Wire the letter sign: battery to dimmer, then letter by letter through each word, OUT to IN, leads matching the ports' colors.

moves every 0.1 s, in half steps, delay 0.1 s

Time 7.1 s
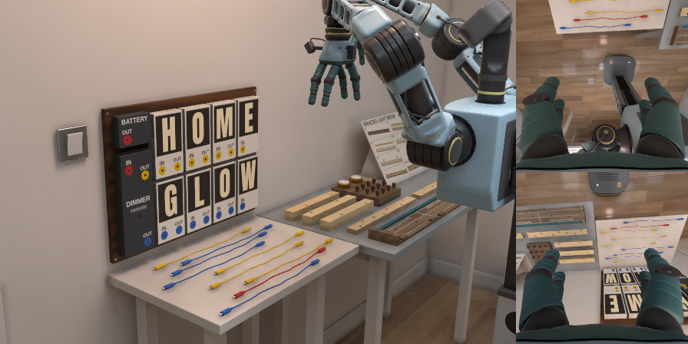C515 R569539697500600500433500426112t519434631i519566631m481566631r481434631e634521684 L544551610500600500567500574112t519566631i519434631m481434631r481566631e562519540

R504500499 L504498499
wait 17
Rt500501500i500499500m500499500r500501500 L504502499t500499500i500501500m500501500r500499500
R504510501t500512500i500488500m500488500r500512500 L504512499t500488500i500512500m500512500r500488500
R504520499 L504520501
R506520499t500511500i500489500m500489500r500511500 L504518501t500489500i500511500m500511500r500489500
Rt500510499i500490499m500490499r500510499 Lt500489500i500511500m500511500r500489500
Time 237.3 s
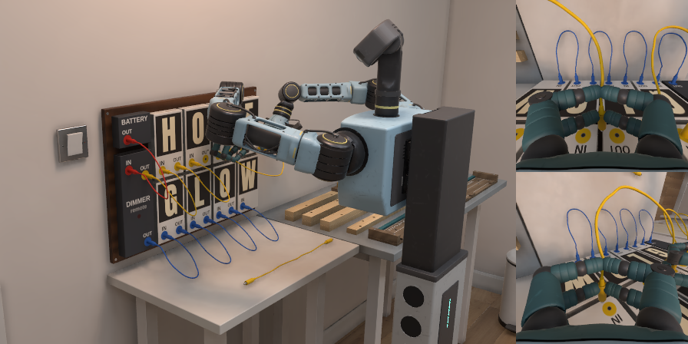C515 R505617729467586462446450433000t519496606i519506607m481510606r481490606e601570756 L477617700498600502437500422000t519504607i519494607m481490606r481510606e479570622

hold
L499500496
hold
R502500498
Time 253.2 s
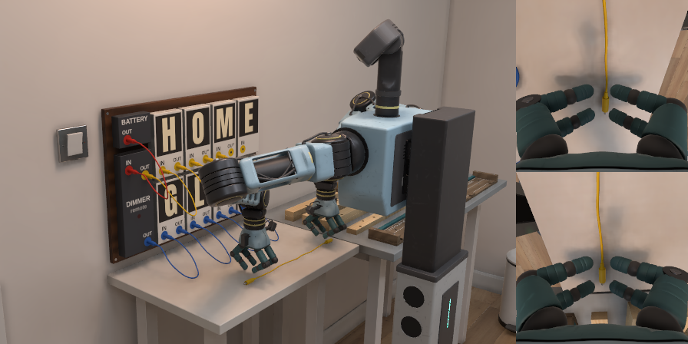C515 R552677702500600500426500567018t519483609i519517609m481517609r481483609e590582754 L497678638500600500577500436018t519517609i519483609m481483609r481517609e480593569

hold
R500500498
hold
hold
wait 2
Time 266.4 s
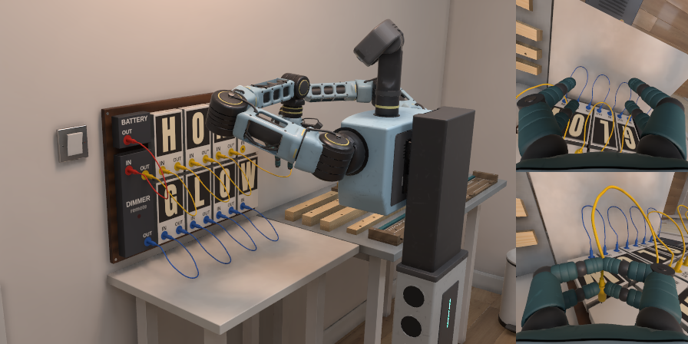C515 R508620737468587462445450432000t519496606i519506607m481510606r481490606e603568756 L521611678495600503472502404070t519543629i519457629m481457629r481543629e479564615

R464504463 L499526443498488498500
R483502482
hold
hold
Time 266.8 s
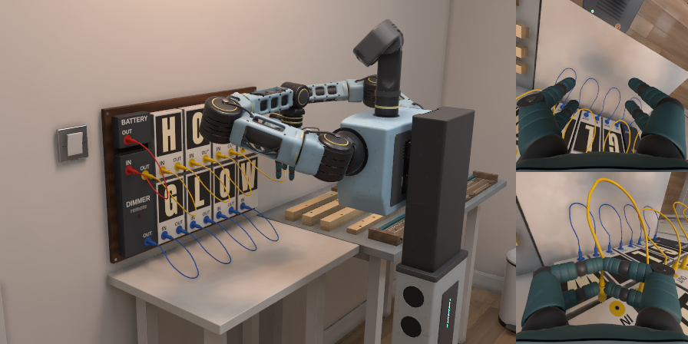C515 R503620733467587462445450433000t519496606i519506607m481510606r481490606e598567755 L520614671495600503477501403070t519543629i519457629m481457629r481543629e477565609

R502498500500500502500
L502500498
hold
R497496492
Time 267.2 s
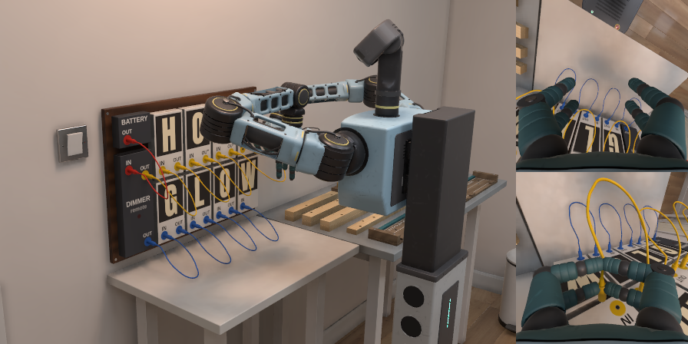C515 R503620733467587462446450433000t519496606i519506607m481510606r481490606e598567755 L521614671495600502477501403070t519543629i519457629m481457629r481543629e477566609

R489492483
R480490477
R472490478500502500500
R470490487
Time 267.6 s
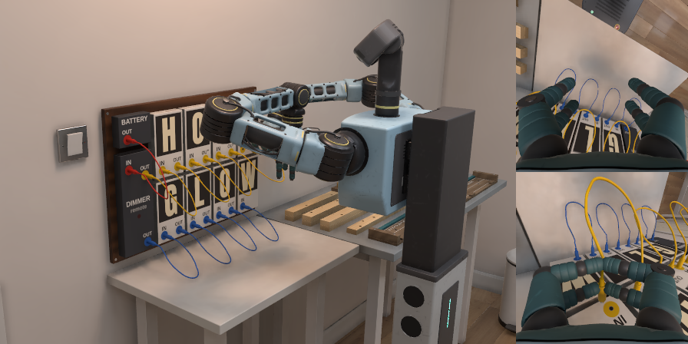C515 R500619730467587463446450433000t519496606i519506607m481510606r481490606e595567754 L521614671495600502477501403070t519543629i519457629m481457629r481543629e477566609

R473494496
R480496503
R485498506
R487498508502500502500
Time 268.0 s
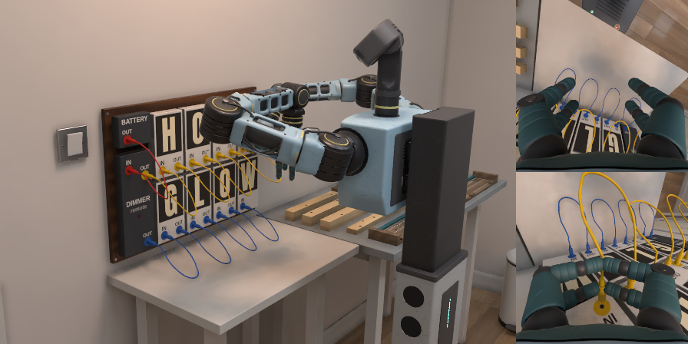C515 R496618730467587463445450433000t519496606i519506607m481510606r481490606e591567752 L521614671495600502477501403070t519543629i519457629m481457629r481543629e477566609

R487498510
R488498512503502504500
R488500512503504504500
R486500514503504504500
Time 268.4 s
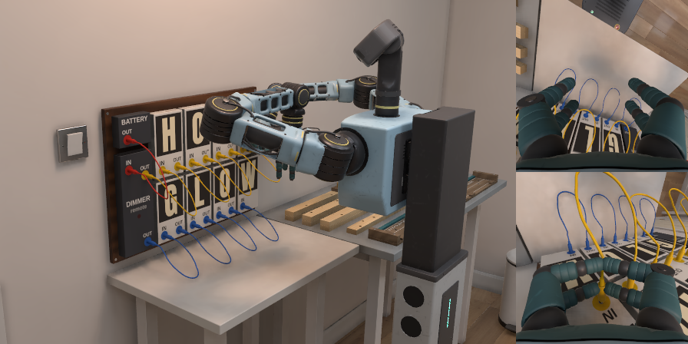C515 R494618732465587464445450433000t519496606i519506607m481509606r481490606e589568752 L521614670495600502477501403070t519543629i519457629m481457629r481543629e477566609

R482500517503502504500e485498492
R480500517503502504500
hold
Rr500520481
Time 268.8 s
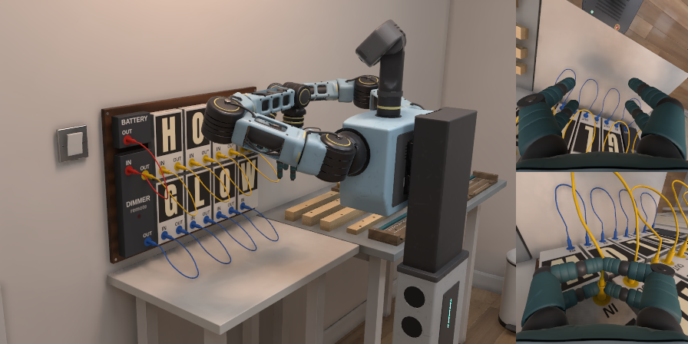C515 R492618733463586465445450433000t519496606i519506607m481509606r481490607e588567751 L521614670495600502477501403070t519543629i519457629m481457629r481543629e477566609

hold
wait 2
R498498500
R503498495i500481481r500520482
R505498493t500507494i500487488m500486489r500515488
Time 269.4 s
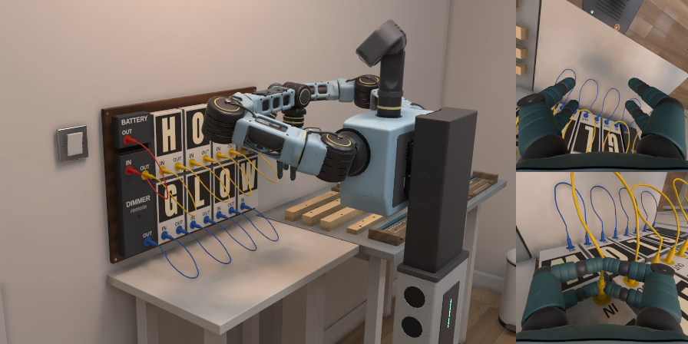C515 R492618733462586466445450433000t519496606i519506607m481509606r481490607e589567751 L521614670495600502477501403070t519543629i519457629m481457629r481543629e477566609

Rt500495500i500500498m500498498r500503498
Rt500487503i500511502m500507502r500494502
Rt500486503i500513502m500509502r500492502
Rt500487503i500514503m500509503r500492502
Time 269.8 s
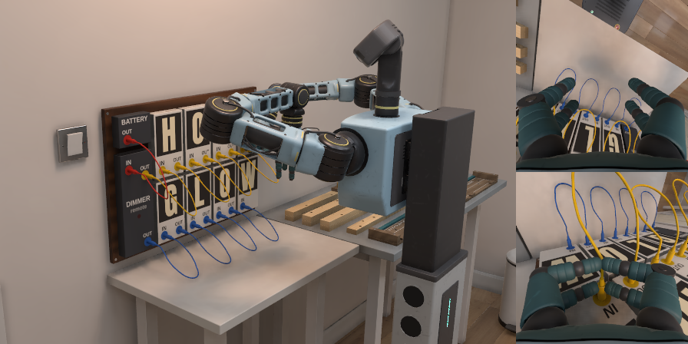C515 R492618733463586466445450433005t519489608i519510607m481512607r481487608e590567752 L521614671495600502477501403070t519543629i519457629m481457629r481543629e477566609

Rt500495500i500507501m500506501
Rt500499500i500502501m500502501r500498501
R502498500t500496500i500505500m500506500r500494500
R504492501i500505500m500505500r500495500
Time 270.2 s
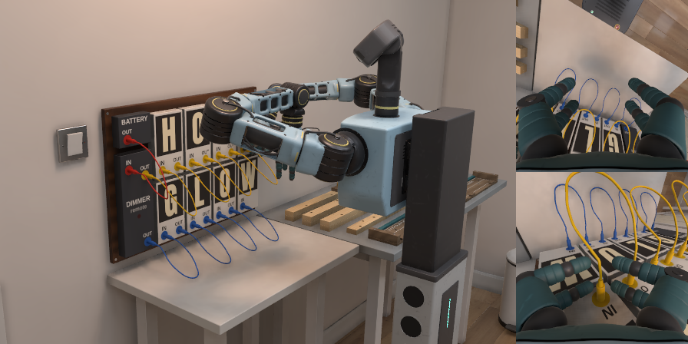C515 R492618732463586466445450433022t519481609i519519609m481519609r481481609e590567752 L521614671495600502477501403070t519543629i519457629m481457629r481543629e477566609

R509484505
R519468507
R535458507t500497502i500504502m500503502r500497502
R568456495500504498500t500485512i500516514m500516514r500484514
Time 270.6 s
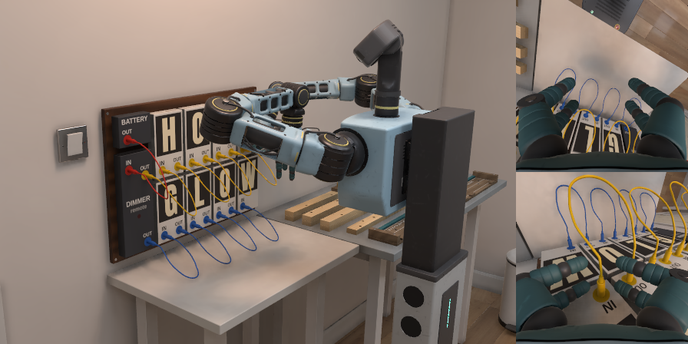C515 R494615734463586466445450433031t519476609i519524609m481524609r481476609e593565752 L521614671496600502477501403070t519543629i519457629m481457629r481543629e477566609

R600464480499508496500t500481520i500519520m500519520r500481520e590474516
R623472471499512494500
R632478465499512494500t500493509
R633488459499514492500
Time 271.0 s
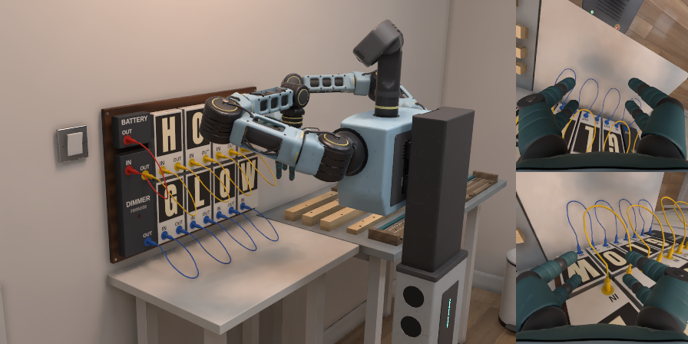C515 R511609731462587468441451436068t519457628i519542628m481542628r481458628e611562755 L521614671496600502477501403070t519543629i519457629m481457629r481543629e477566609

R630500453499514492500e611514501
R625514446498516490500e607520496
R620522441498516490500e596528491
R610526442499516492500e587536488
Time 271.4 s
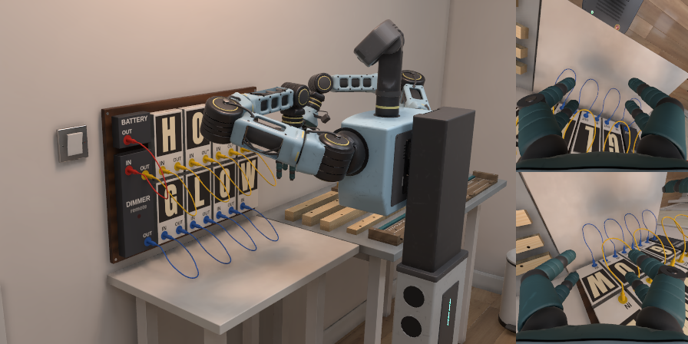C515 R533609724463588471434453442070t519457629i519543629m481543629r481457630e630565755 L521614671496600502477501403070t519543629i519457629m481457629r481543629e477566609

R595524449499514492500
R565518464
hold
hold
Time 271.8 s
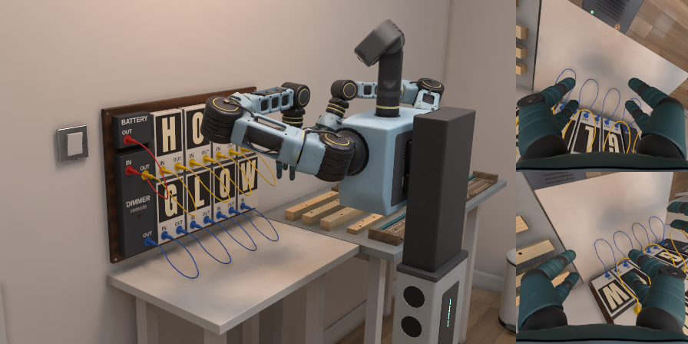C515 R548613716463589474428455447070t519457629i519543629m481543629r481457630e641571753 L521614671495600502477501403070t519543629i519457629m481457629r481543629e477566609

hold
hold
hold
hold
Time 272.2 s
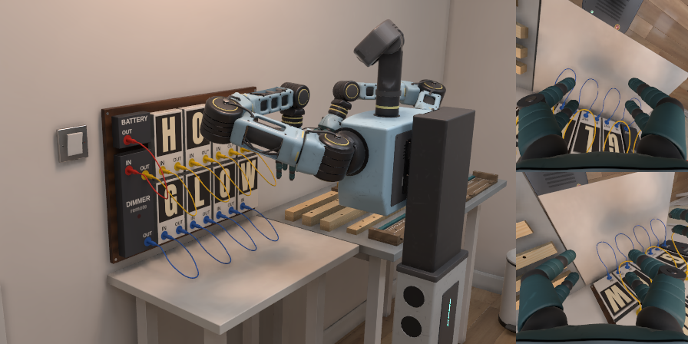C515 R548613716464589473428455447070t519457629i519543629m481543629r481457630e641571753 L521614671495600502477501403070t519543629i519457629m481457629r481543629e477566609

R502498498
R502498498
hold
hold
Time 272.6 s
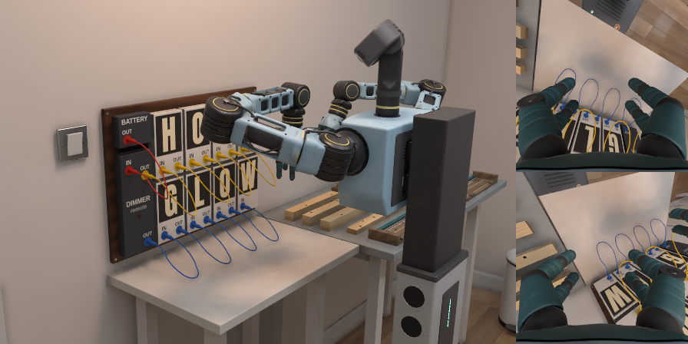C515 R548613716464590473428455447070t519457629i519543629m481543629r481457630e641571753 L521614671495600502477501403070t519543629i519457629m481457629r481543629e477566609

R502498498
hold
hold
hold
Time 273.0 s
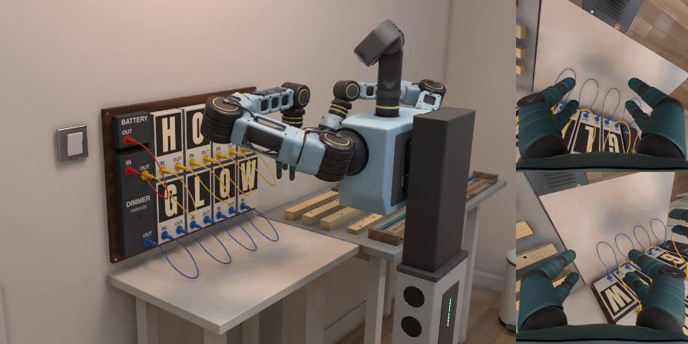C515 R548613716464590473428455447070t519457629i519543629m481543629r481457630e641571753 L521614671495600502477501403070t519543629i519457629m481457629r481543629e477566609

done
